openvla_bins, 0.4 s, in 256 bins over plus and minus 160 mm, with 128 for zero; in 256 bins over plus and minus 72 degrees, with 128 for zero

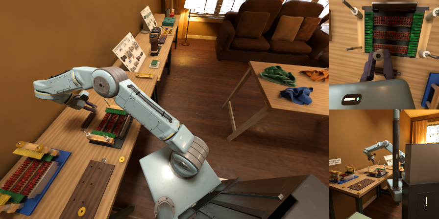R -400 2 616, 55 46 70, 7 81 -58, 18. Camera 1466, 0 -59 -81

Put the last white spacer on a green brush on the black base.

123 73 159 128 128 128 0
